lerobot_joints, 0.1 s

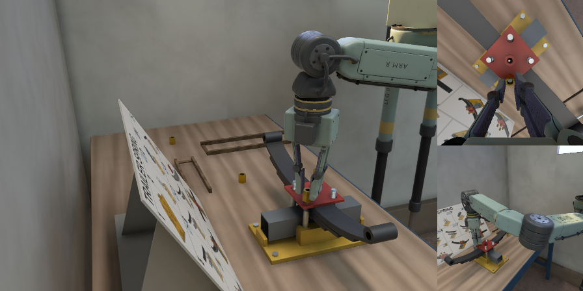R joints -61 99 81 86 82 99 125, 764 168 138, 1 1 -100, -48 87 0, 17. Torso joints 621. Base. Camera 1268 666 515, -49 -78 -39, -84 54 -3
{"j1.pos": -60.8, "j2.pos": 98.9, "j3.pos": 81.2, "j4.pos": 85.8, "j5.pos": 82.2, "j6.pos": 99.2, "j7.pos": 124.7, "grip.pos": 14, "t1.pos": 620.8, "forward.pos": 0.0, "left.pos": 0.0, "turn_left.pos": 0.0}

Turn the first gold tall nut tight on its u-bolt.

{"j1.pos": -60.5, "j2.pos": 98.4, "j3.pos": 80.8, "j4.pos": 85.5, "j5.pos": 82.4, "j6.pos": 99.8, "j7.pos": 148.2, "grip.pos": 8, "t1.pos": 620.6, "forward.pos": 0.0, "left.pos": -0.1, "turn_left.pos": 0.0}
